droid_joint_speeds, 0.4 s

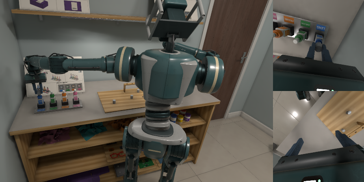R joints 91 14 -79 96 -88 101 -98, 417 3 256, 0 0 -100, 0 100 0, 110. L joints 93 112 -105 54 96 -80 -28, 88 787 128, 1 0 -100, -52 86 0, 22. Torso joints 443. Base. Camera -767 36 663, 89 11 -44, 17 -98 8

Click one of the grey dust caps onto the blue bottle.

[0.00, 0.00, 0.00, 0.00, 0.00, 0.00, 0.00, 0.00, 0.02, -0.01, -0.06, -0.01, 0.02, 0.04, -0.01, 1.00, 0.000, 0.000, 0.000, 0.000]
